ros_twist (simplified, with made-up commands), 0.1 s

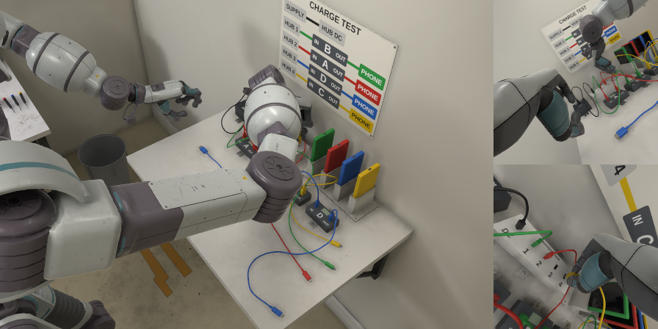R 847 51 887, -4 -37 -93, 99 9 -8, 2, tips 27 41 154, 24 72 155, 9 56 79. L 612 325 931, 55 -15 -82, -79 22 -57, 13, tips 25 -34 133, 26 -82 135, 8 -54 92. Base. Camera 73 -696 1882, 41 55 -73, 80 -60 0

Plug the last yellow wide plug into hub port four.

right_twist: {linear: {x: -0.004, y: 0.009, z: -0.011}, angular: {x: 0.05, y: 0.08, z: -0.02}}
right_gripper: {position: 0.000}
right_thumb: {thumb_x: 0.000, thumb_y: 0.000, thumb_z: 0.000}
right_index: {index_x: 0.000, index_y: 0.000, index_z: 0.000}
right_middle: {middle_x: 0.000, middle_y: 0.000, middle_z: 0.000}
left_twist: {linear: {x: 0.000, y: 0.000, z: 0.000}, angular: {x: 0.00, y: 0.00, z: 0.00}}
left_gripper: {position: 0.013}
left_thumb: {thumb_x: 0.000, thumb_y: 0.000, thumb_z: 0.000}
left_index: {index_x: 0.000, index_y: 0.000, index_z: 0.000}
left_middle: {middle_x: 0.000, middle_y: 0.000, middle_z: 0.000}
cmd_vel: {linear: {x: 0.000, y: 0.000}, angular: {z: 0.00}}
